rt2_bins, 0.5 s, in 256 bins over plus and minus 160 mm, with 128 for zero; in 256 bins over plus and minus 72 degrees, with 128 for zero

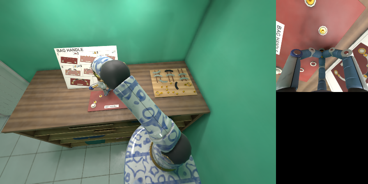R 506 326 23, 0 0 -100, 100 0 0, 2, tips 0 -9 132, 7 4 132, -8 5 132. Base. Head -6 56. Camera 11 144 711, 56 -6 -82, -10 -99 0

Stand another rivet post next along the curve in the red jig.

0 127 128 121 128 128 128 255 128 128 128 128 128 128 128 128 128 128 128 128 128 128
